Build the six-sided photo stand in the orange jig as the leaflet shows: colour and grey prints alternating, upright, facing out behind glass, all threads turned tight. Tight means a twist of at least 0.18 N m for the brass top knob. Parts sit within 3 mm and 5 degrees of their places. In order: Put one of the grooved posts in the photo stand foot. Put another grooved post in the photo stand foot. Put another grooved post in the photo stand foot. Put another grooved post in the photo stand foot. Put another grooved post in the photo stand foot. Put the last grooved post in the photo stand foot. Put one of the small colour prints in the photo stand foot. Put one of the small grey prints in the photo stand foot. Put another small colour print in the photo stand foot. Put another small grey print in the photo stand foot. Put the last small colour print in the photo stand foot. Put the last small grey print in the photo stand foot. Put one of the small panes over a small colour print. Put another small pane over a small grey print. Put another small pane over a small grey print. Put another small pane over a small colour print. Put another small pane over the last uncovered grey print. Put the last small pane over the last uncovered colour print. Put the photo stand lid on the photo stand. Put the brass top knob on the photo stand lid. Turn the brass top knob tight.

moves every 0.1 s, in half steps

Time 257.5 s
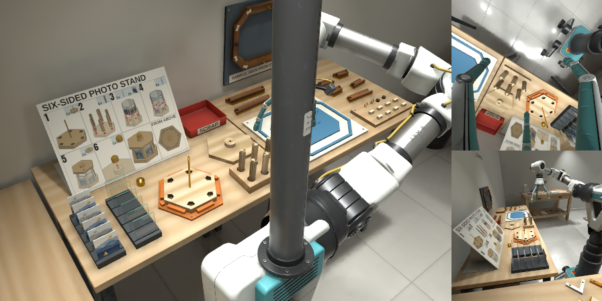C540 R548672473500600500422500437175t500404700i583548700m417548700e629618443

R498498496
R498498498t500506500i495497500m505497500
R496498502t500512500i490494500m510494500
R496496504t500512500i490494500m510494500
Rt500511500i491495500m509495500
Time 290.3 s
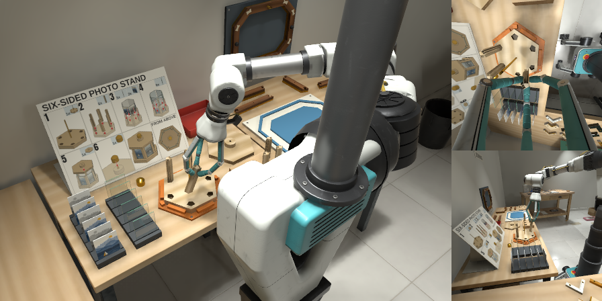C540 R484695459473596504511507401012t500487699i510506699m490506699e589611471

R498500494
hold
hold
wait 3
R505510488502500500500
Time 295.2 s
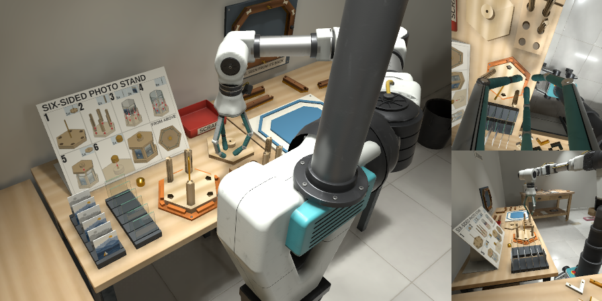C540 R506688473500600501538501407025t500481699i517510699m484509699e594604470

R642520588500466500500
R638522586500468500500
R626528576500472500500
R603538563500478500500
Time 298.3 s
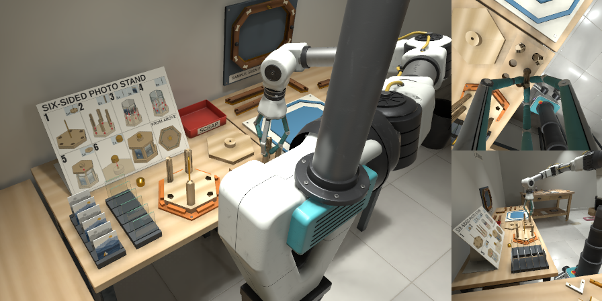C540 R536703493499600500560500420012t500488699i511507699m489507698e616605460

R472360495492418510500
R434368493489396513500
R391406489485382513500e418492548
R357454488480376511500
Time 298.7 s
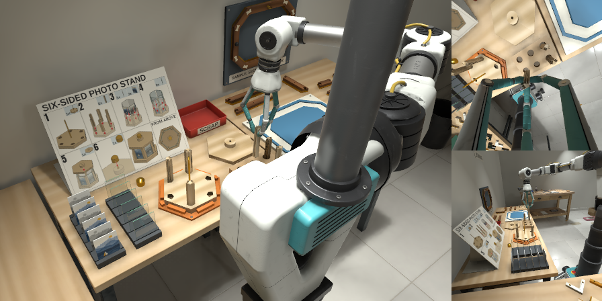C540 R528683492494600493591502459012t500488699i511507699m489507698e613602462

R337498485478374509500
R329526484478376507500
R337540481480386503500
R353546483484400501500t500508497i494493497m506493498
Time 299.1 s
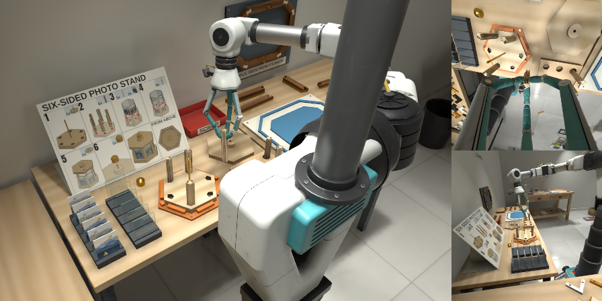C540 R500686490502597477595505531012t500488699i511507699m489507698e585606472

R387550485488424501500
R427554487492446500500
R464546492496468500500
hold
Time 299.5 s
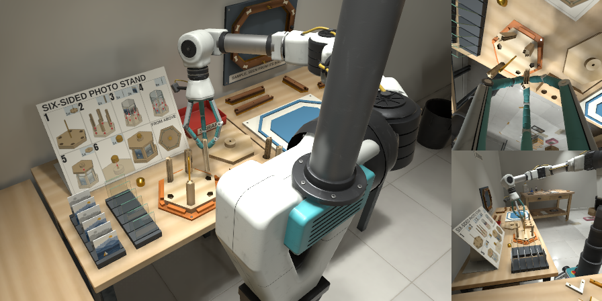C540 R489693488510596474582507556012t500488699i511506699m489506699e564610474

R496512498
hold
hold
hold
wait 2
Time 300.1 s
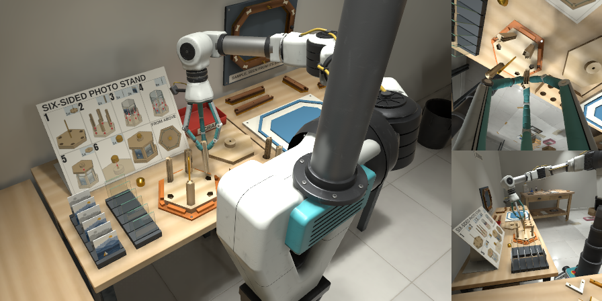C540 R488695488510596474581507558012t500488699i511506699m489506699e563611474

hold
R502510506496502502500
R505522514494502502500
R507536516494502502500
R507538514
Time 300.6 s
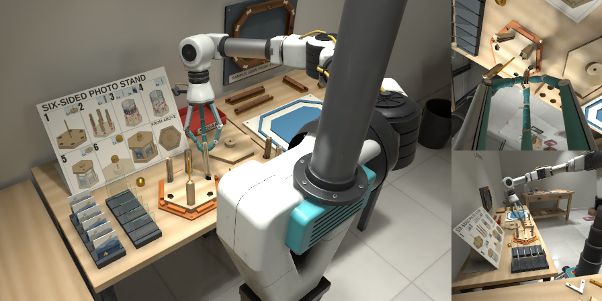C540 R489698490509596472581509558012t500488699i511506699m489506699e563613474

R504534506
R502528502
R500518500
R500508502i495493498m505493497
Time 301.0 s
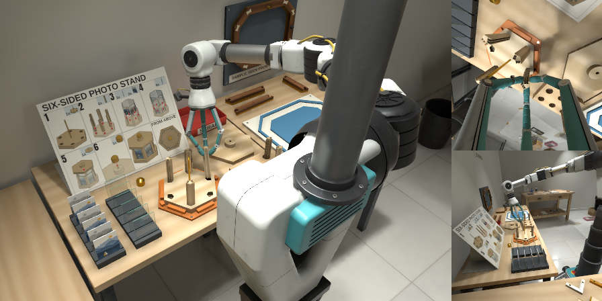C540 R489703491509595471581510557012t500488699i511506699m489506699e562615473

R498502502
R496498502
R498498496506500502500
R501496486514500505500
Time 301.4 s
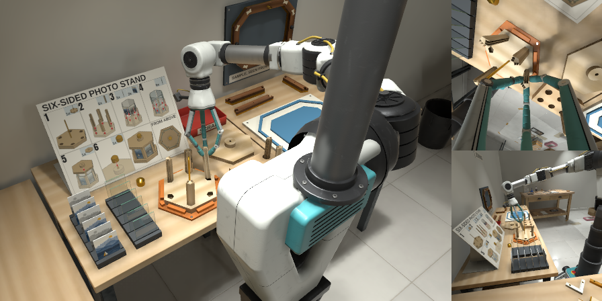C540 R489704492509595471581510557013t500487699i511506699m489506699e561616473

R507494474524500509500
R510494463531500513500
R514498461535500514500e578480498
R514502461533500515500e572482497
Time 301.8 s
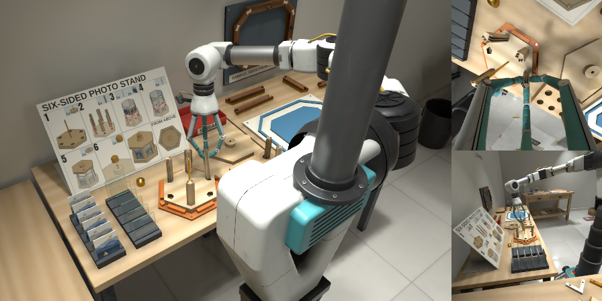C540 R490704489504599484581506558013t500487699i511506699m489506699e571613473

R511506469525500511500e546486498
R507510480512500505500e530498497
R503512488
R502510494
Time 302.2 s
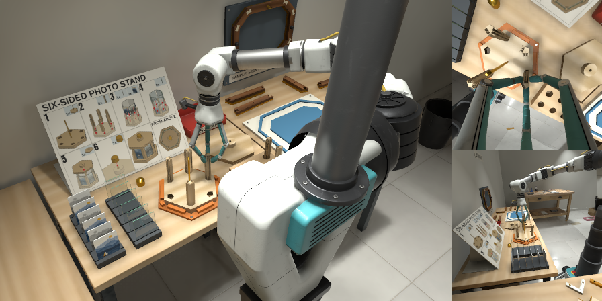C540 R491705486499600497581503559013t500487699i511506699m489506699e577612473

R502506494
hold
hold
hold
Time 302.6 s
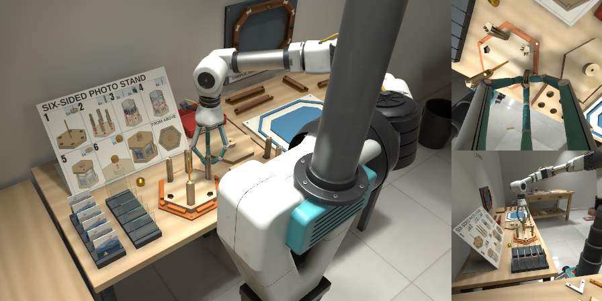C540 R492707485499600496581503559013t500487699i511506699m488506699e577612473

Rt500507498i496495498m504495498
R500496498t500502499i499498499m501498499
Rt500499500i501500500m499500500
Rt500499500i501501500m499501500
Rt500499500i502501500m498501500
Rt500498500i502501500m498501500
Rt500496500i503502500m497501500
Rt500496500i503502500m498501500
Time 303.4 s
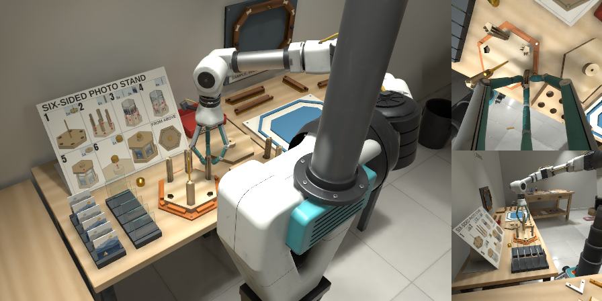C540 R492707486499600496581503559020t500483699i514508699m486507699e577612473

R500490496m498502500
R500464498
R506430502m499501501
R530398509502506500500
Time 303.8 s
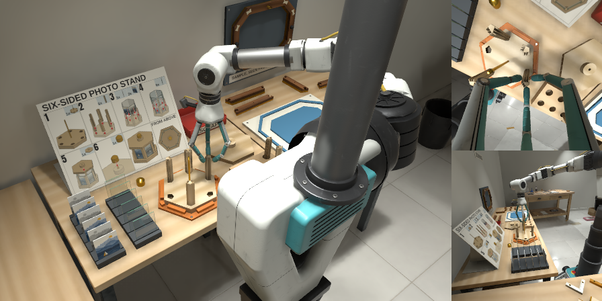C540 R492703486499600496581503559025t500481699i516509699m484509699e578611473

R563388517502520500500
R603418527502556500500
R634458534502592498500
R650496537500622498500
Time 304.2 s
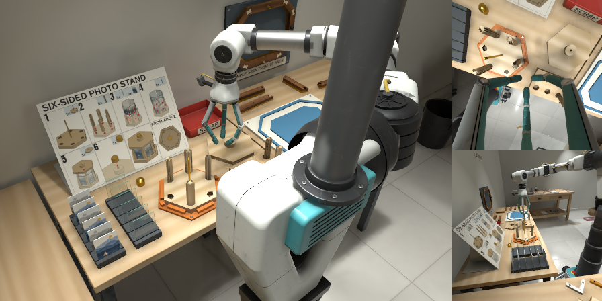C540 R505689490498600498592503539025t500481699i516509699m483509700e592605471

R650516537500636498500e622492452
R648526535500642498500e614490449
R642530536502640496500
R636532532500630496500
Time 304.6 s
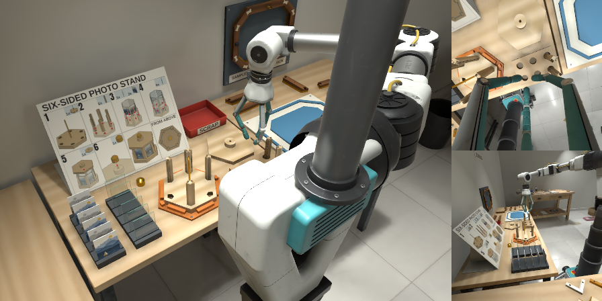C540 R528693496498600499594502466025t500481699i516509699m483509700e611603463

R622532530500612496500
R597534524500584496500
R569530517500556498500
R538522506
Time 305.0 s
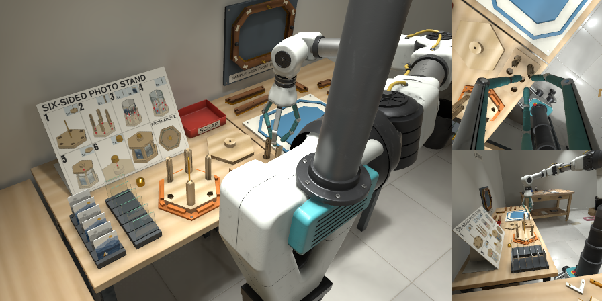C540 R546698501499600500564500423025t500481699i516509699m483509700e620603457

hold
R504502498
hold
hold
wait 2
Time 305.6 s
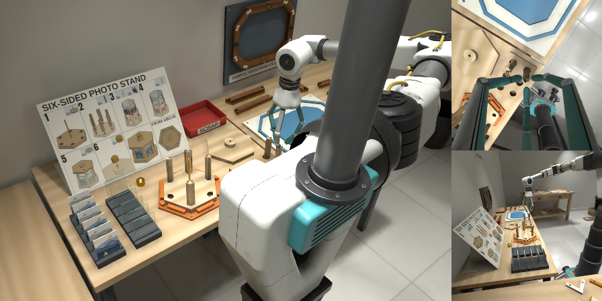C540 R548700501500600500560500420025t500481699i516509699m483509700e621603456

hold
R500516496500502500500
R500534496
R500546496
R500544496t500503500i498499500m503499500
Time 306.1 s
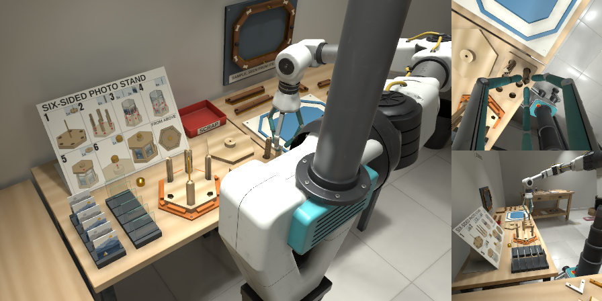C540 R548704501500600499559500419025t500481699i516509699m483509700e620604457

R500532496t500505500i497498500m505497500
Rt500505500i497498500
R500506498t500505500i497498501m505497500
R500500498502500500500t500505500i497498501m505497500
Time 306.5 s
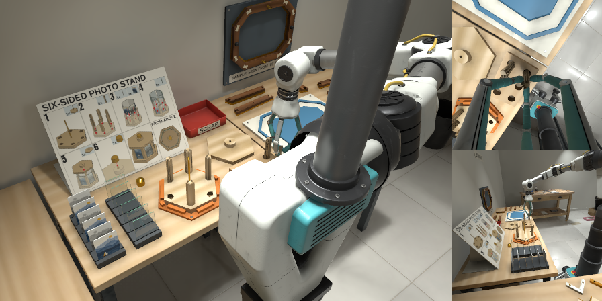C540 R548708501500600500559500419016t500486700i513507699m488507700e619605457

Rt500500499i496498500m501500500
Rt500503499i496498498m505497498
Rt500508497i491495496m510493495
Rt500510497i491494496m511492495
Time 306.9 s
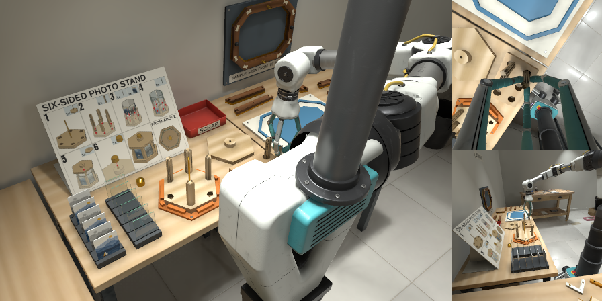C540 R548709501500600500559500419013t500487699i511507699m490507700e620605457

R500480496
R500450496
R486412491m509492496
R465382478500498500500
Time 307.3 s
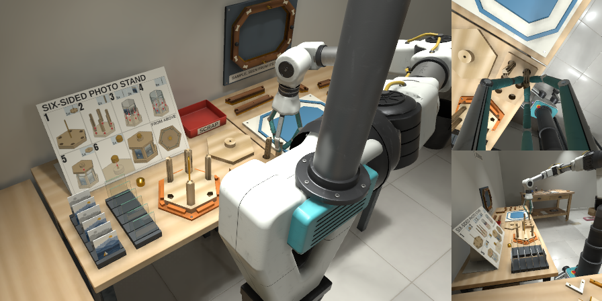C540 R548705501500600500559500419012t500487699i511507699m490507699e621604456

R430384459498490504500
R395410441494478510500e471490521
R368446426491464516500e451498532
R354476417487456519500e438508539
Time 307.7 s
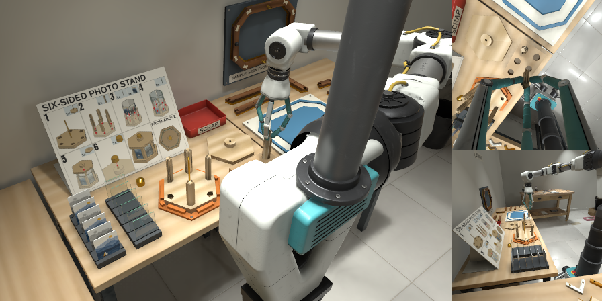C540 R534688494495600498566502425012t500487699i510507699m490507699e617602459

R348494413485450521500i493493496m508491496e428516541
R346504413483450521500e412526544
R352510419483452521500e410528540
R364516426485458519500e413530534
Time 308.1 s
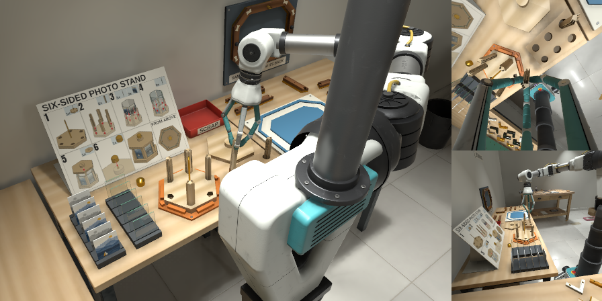C540 R509688480487598487583504445012t500487699i510506698m490506699e604605466

R393528441489466515500
R430540459492478510500
R463540476494486506500
Ri494494497
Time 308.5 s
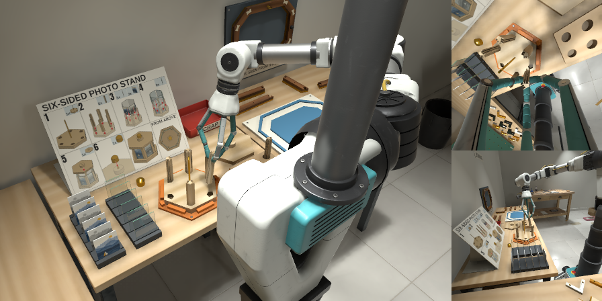C540 R495693472483596479591507458012t500487699i510506698m490506699e593609470

hold
hold
hold
hold
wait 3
